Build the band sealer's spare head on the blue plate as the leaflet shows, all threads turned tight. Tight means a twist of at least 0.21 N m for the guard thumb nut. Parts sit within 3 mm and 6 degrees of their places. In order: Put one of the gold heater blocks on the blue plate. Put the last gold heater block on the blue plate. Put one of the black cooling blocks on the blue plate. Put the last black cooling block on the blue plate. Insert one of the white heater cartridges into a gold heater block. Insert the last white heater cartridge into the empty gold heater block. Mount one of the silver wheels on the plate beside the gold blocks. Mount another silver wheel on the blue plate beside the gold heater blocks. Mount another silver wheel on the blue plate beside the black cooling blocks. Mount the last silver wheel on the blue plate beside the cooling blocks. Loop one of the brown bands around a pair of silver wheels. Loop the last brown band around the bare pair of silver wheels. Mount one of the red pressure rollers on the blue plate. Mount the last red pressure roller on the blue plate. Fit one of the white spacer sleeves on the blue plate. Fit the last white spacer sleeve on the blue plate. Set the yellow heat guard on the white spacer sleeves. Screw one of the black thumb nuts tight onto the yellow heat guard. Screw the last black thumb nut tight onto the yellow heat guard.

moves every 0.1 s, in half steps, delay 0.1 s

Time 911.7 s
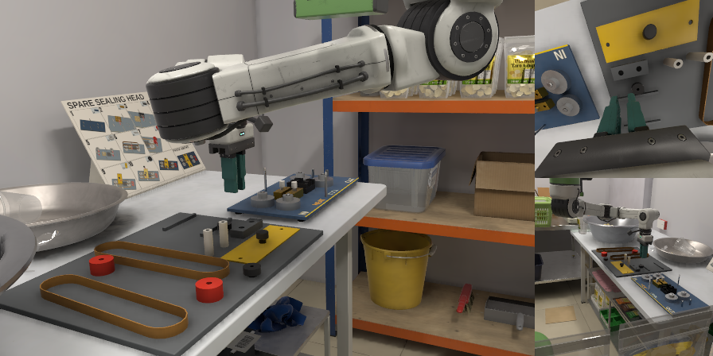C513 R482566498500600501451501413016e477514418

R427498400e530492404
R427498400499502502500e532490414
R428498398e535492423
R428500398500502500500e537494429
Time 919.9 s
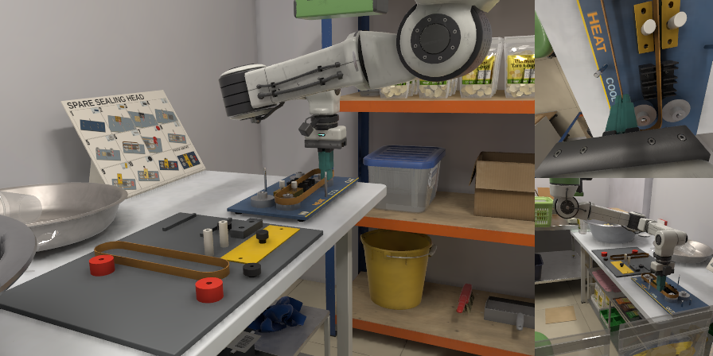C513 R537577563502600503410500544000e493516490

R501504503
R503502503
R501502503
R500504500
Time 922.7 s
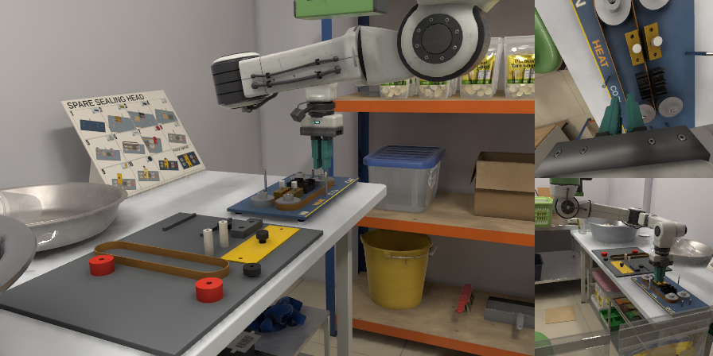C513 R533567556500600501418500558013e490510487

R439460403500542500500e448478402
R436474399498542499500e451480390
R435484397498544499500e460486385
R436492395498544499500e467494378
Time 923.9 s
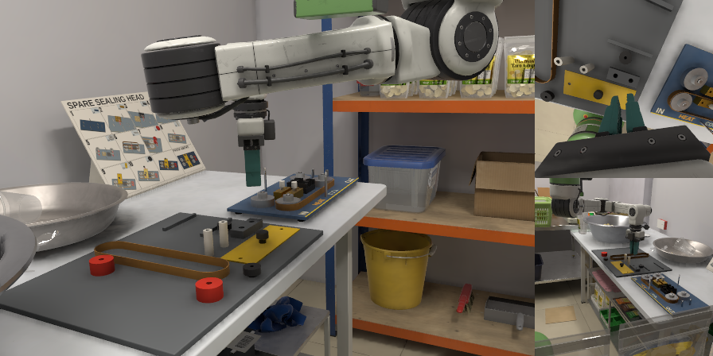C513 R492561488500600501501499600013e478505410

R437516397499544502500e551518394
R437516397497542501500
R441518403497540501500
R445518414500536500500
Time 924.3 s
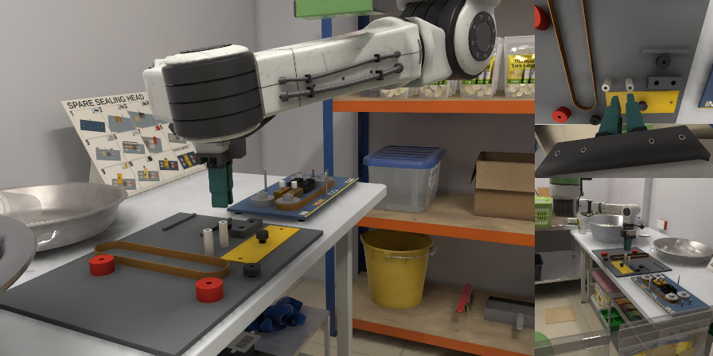C513 R479565466500600500532500595013e489509386

R460518435500524500500
R474518459
R488512482
hold
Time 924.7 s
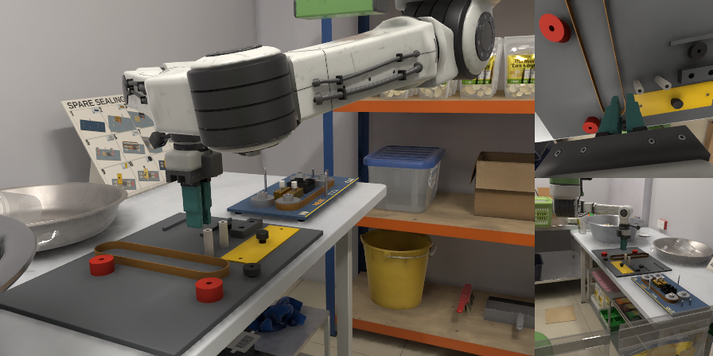C513 R471569453500600500545500589013e498510376

hold
hold
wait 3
R498518499
R498538499
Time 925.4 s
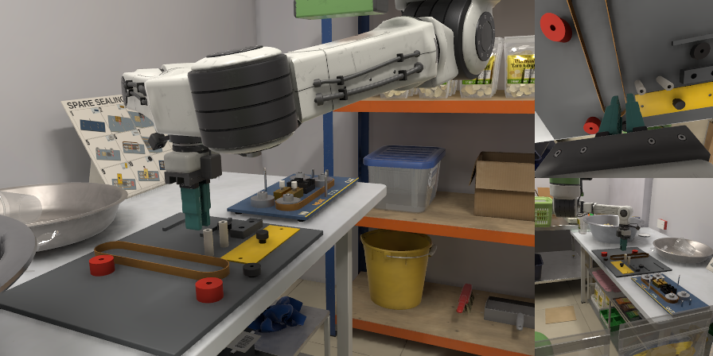C513 R471570453500600500545500589013e498510375

R497548501e501518503
R497548501e503522503
R500542500e504520502
R502536501e504518502
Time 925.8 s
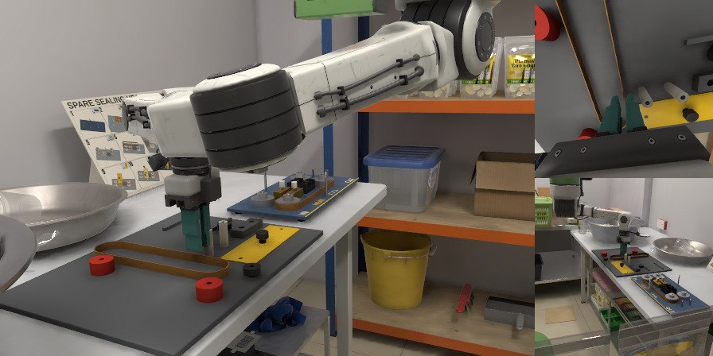C513 R471580453500600500545500589013e498515376

R500520500e502510501
R500506500e502506501
hold
R500500500500502500487
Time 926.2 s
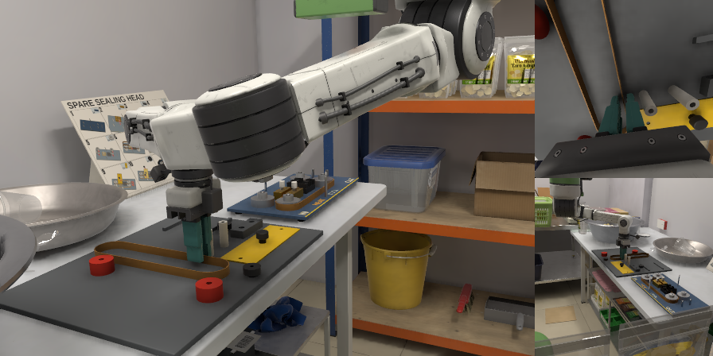C513 R471584453500600500545500589013e499518376

hold
R500498500500500500500
hold
hold
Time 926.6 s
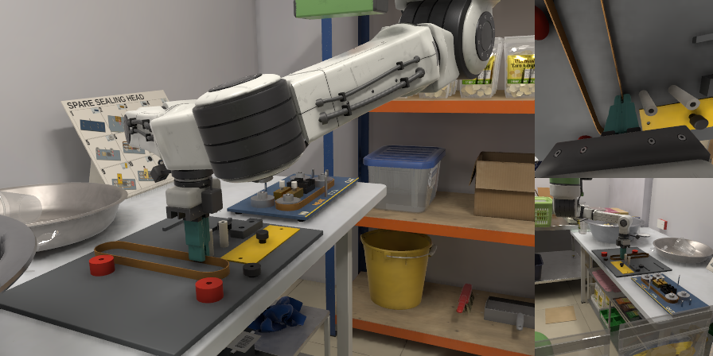C513 R471584453500600500546500589001e499518376

hold
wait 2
R500476500
R502448505500496500500
R510428528500484500500
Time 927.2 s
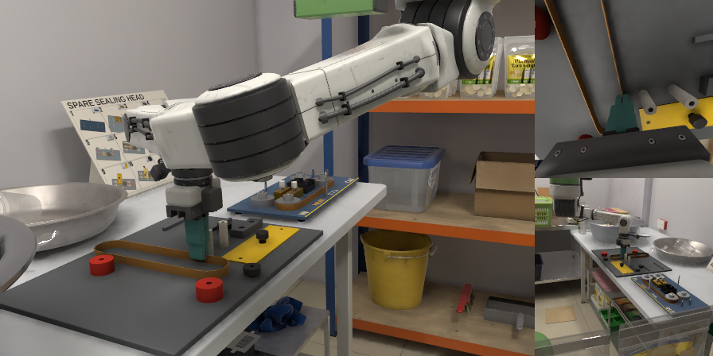C513 R471582453500600500546500589000e499517376

R518422555500470500500
R528436583500462500500e448472562
R535456606500458500500
R539474619500456500500
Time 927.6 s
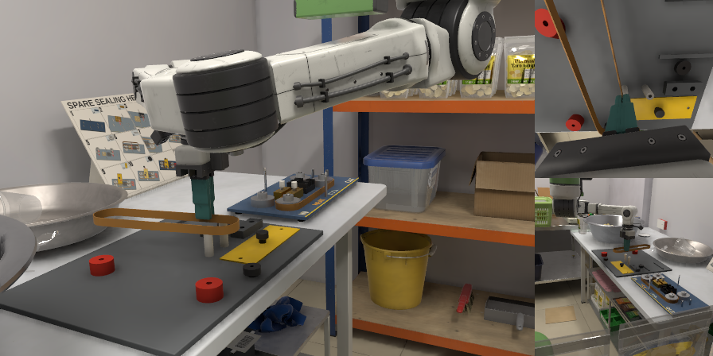C513 R474567464500600500528500596000e491510384

R539484619500456500500
R541490619500456500500
R540494621500456500500e463498628
R540496621500456500500
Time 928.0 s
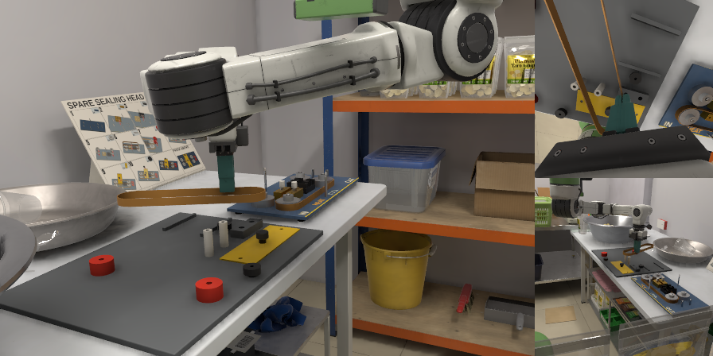C513 R482562490500600500495500600000e479511408

R540498621500456500500
R540502621502456501500
R540502621502456501500e503500625
R541502619502456501500e512500620
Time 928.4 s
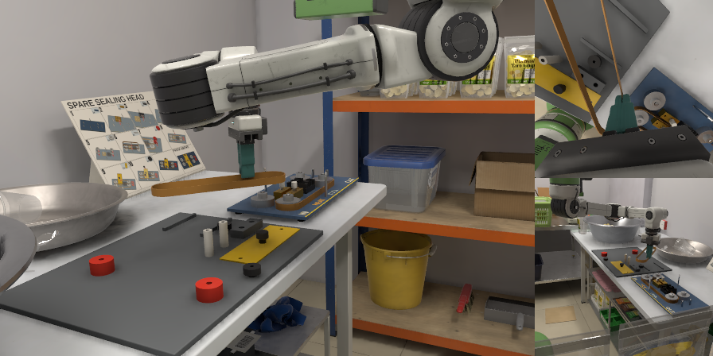C513 R491562517500600499463501593000e475511437

R539504619502456501500e522500622
R538508620500456500500e530500619
R538508620500456500500e539496619
R538510620502458501500
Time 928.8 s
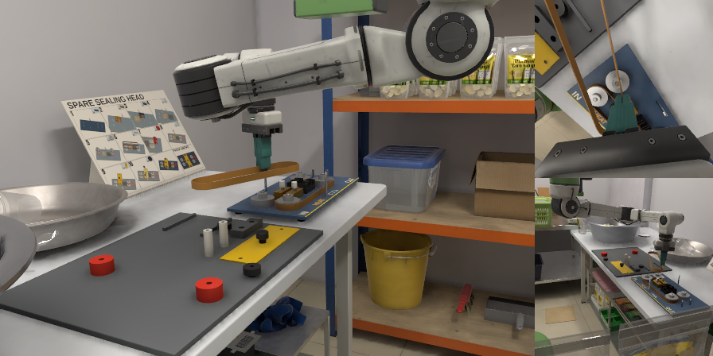C513 R499564543500600499435501576000e479511464

R539514619502458501500
R536520611502460501500
R530526598502466501500
R517536562502480501500
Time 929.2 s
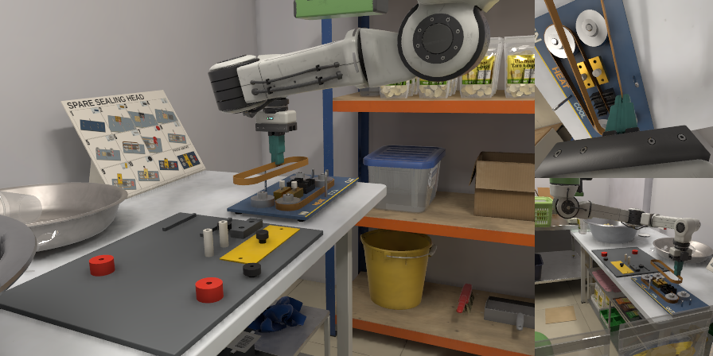C513 R507567569501600499415501552000e491512488

R506540526
R498526506
hold
R498500499
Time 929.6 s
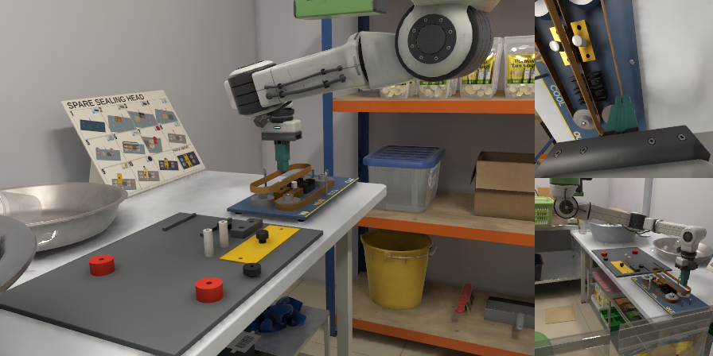C513 R510574577500600500410501544000e498515496

Re496490498
hold
hold
hold
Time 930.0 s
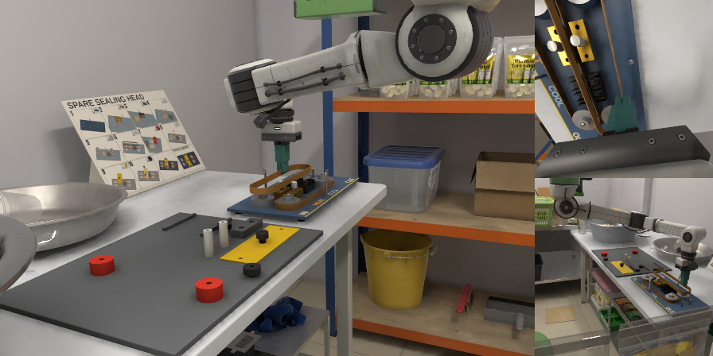C513 R510574577500600500410500545000e497513496

hold
R498502499503500499500
R498504499
R499506497503500499500
R501508498505500498500
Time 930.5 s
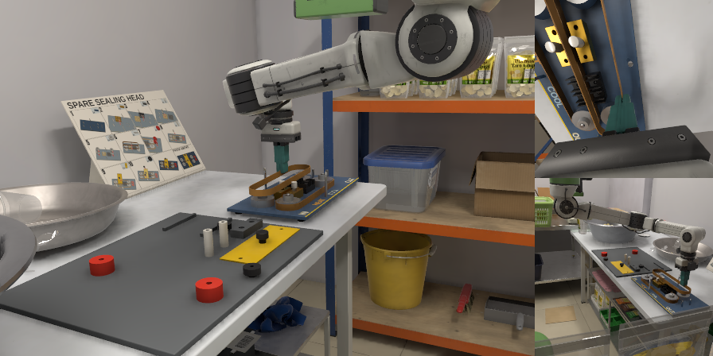C513 R509575577501600501410500544000e497514495

R500510500
R500510500
R502508501
R501506503
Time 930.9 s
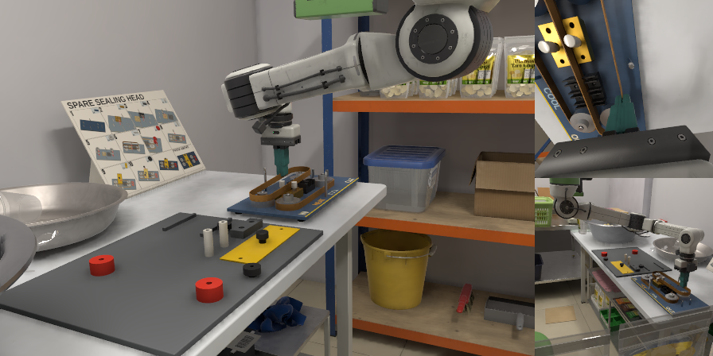C513 R510577577502600504410500545000e496516493

R503504503
R501502503
R502502501
R502504501
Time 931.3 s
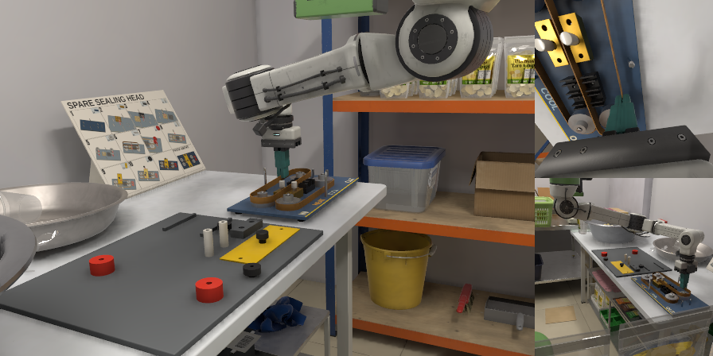C513 R510578578502600504410500545000e497516494

R500506500
R500508500497500501500
R500508500
R500506500497500501500
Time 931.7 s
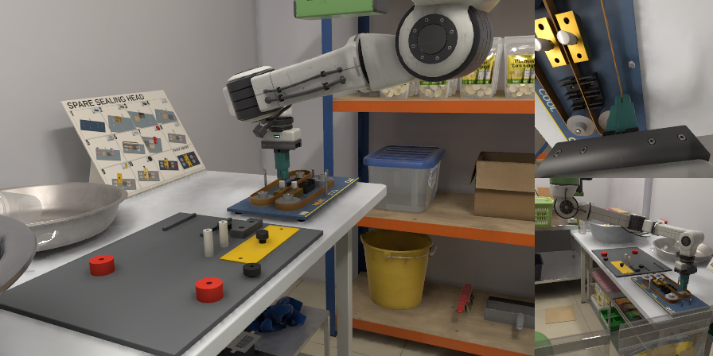C513 R510579578501600503410500545000e497517495

R498506499497500503500
R501508498
R501510498
R498510499
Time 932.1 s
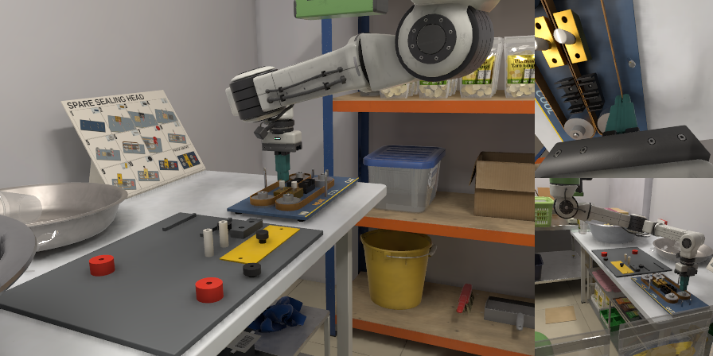C513 R510581578500600501411500545000e498517496

R500506500498500499500
hold
R502502501500500500500
R500502500
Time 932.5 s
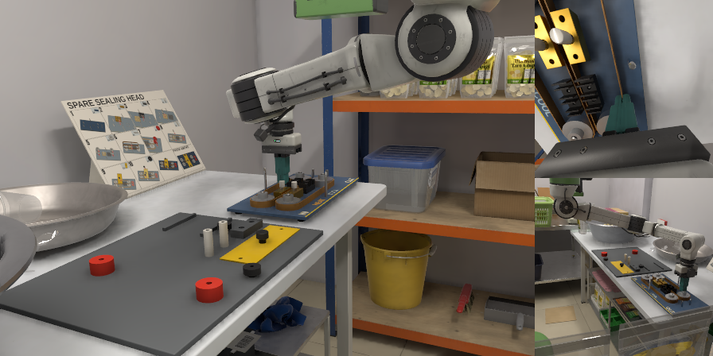C513 R510582578500600500410500545000e499518496

R500500500
hold
hold
hold
hold
R500500500500500500513
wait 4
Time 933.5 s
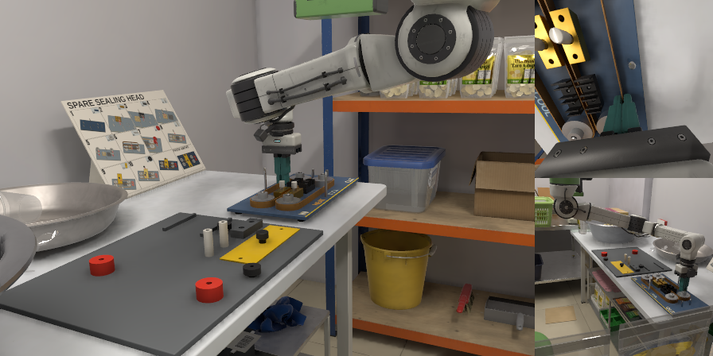C513 R510582578500600500410500545009e499518496

hold
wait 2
R501476498
R498450495
R487428479
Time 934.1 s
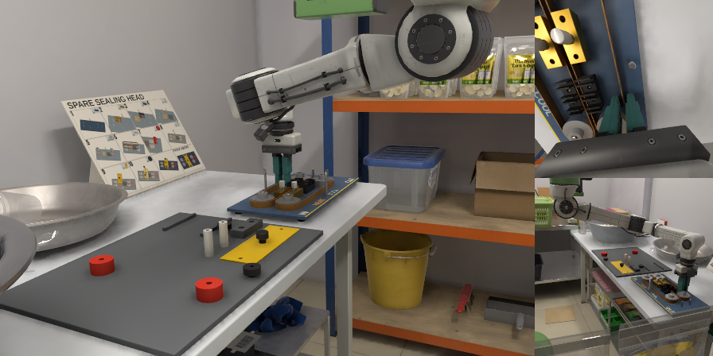C513 R510581578500600500411500545013e499517496

R472420458500500500539
R457428432e446466438
R448446413
R439464403
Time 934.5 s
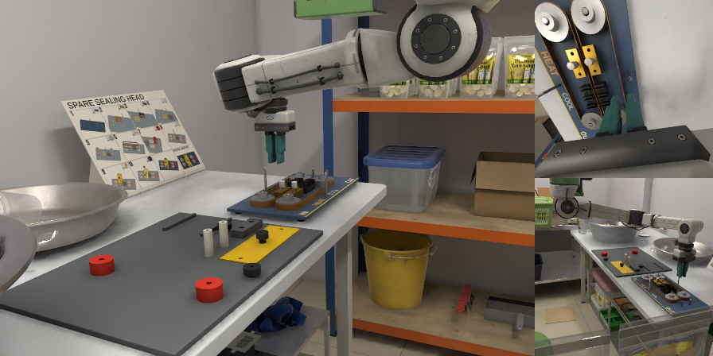C513 R504565569500600501411500545013e490511487

R436478399
R435488397e458498400
R435494397e465500394
R435498397e473502395
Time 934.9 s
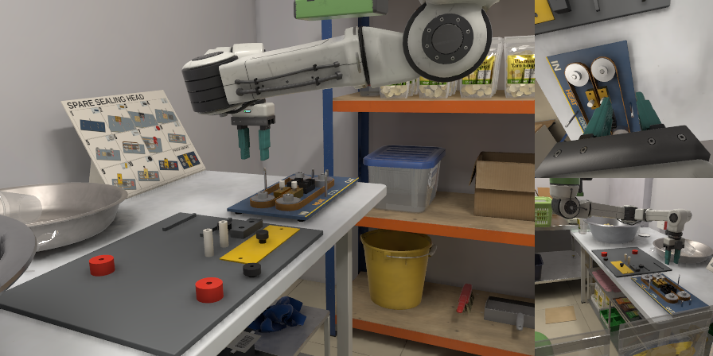C513 R491559547500600501411500545047e480510466

R435502397e480504398
R435502397e487506397
R435504397e493506397
R435506397e500504398
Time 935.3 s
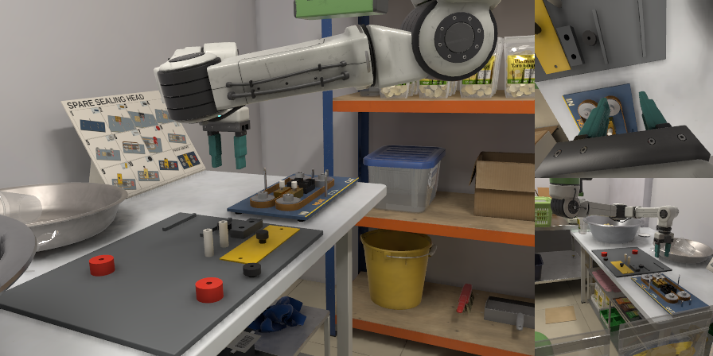C513 R477559524500600501411500545052e475511442

R435510397e506504405
R437510397e511504407
R437510397e516504411
R435512397e519506419
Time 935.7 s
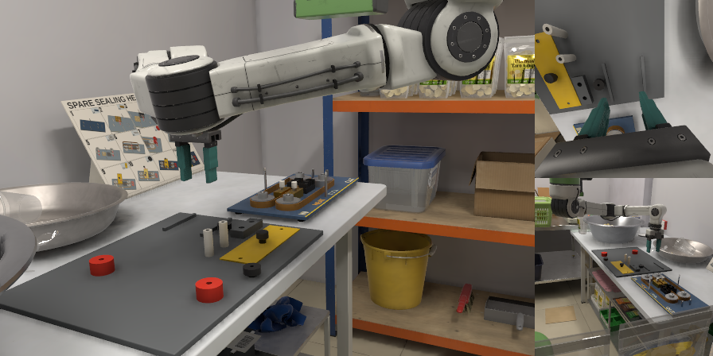C513 R463561502500600500411500545052e476512421

R434514398e522504422
R436514399e523502431
R437514397e523498436
R437516397
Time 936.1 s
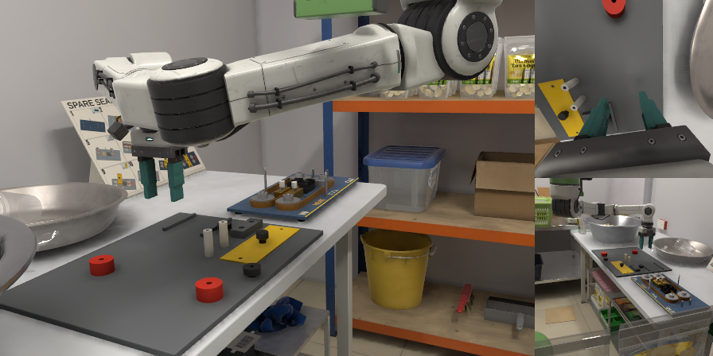C513 R449564479500600500411500545052e481513403

R436516399
R440516405
R447518415e518500468
R461520438e514500478
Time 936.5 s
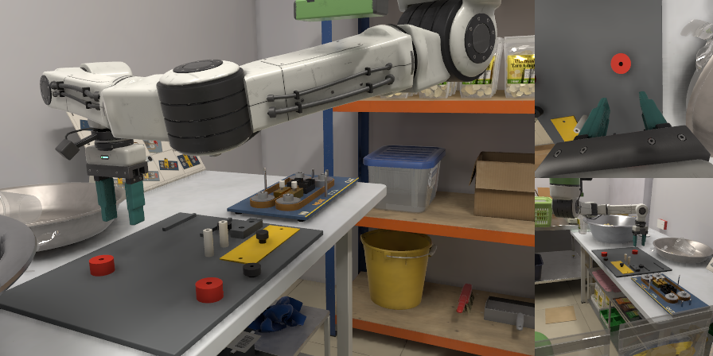C513 R436568457501600500411500545052e487514392

R477520462
R489514485
R497504497
hold
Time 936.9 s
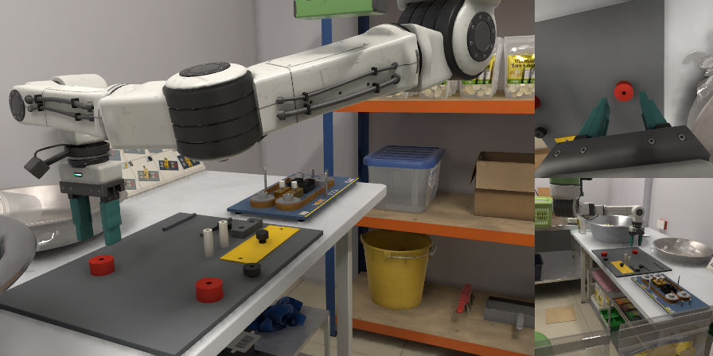C513 R430572448501600500411500545052e488514389

hold
hold
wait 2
R500514500
R500530500
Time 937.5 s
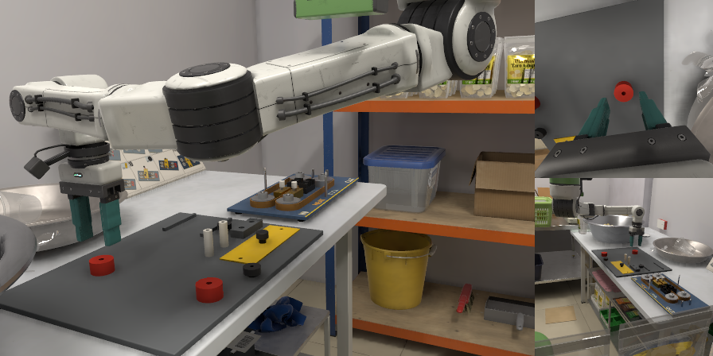C513 R430572448500600500411500545052e488514389

R502538501
R503538499
R501534498
R500528500
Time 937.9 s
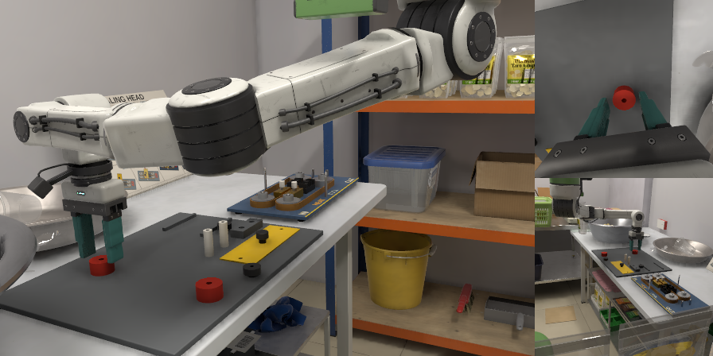C513 R430581448500600500411500545052e489519390

R500516500
hold
R500500500
R502500501500500500477
hold
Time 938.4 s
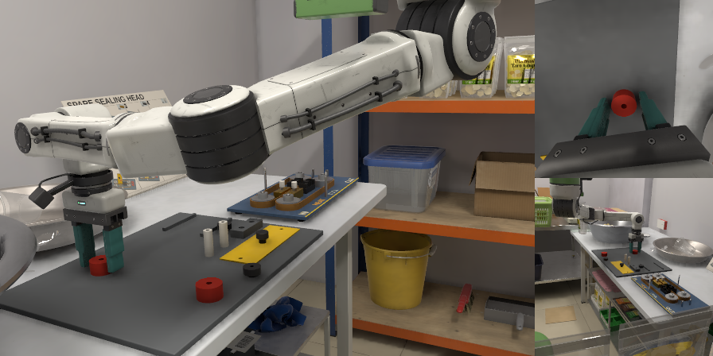C513 R430584448500600500411500545052e490521390

R500498500
hold
hold
hold
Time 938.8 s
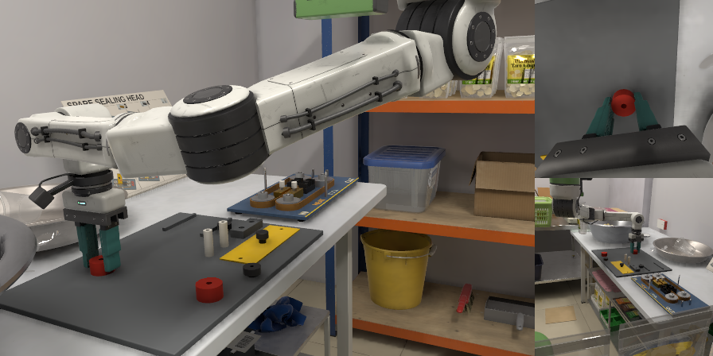C513 R430584448500600500411500545037e490521390

hold
R500498500500500500491
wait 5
R508484512
R519468527e492480503
R539466556
